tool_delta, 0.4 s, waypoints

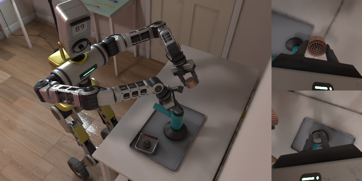R 182 1003 823, 57 82 3, 6 0 -100, 24. L 258 968 964, 47 84 -27, 79 -54 -29, 57. Base. Camera 2007, -2 73 69, 100 3 0

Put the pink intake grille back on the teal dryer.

R500495470502498519540 L500500500500500500489 B500500500
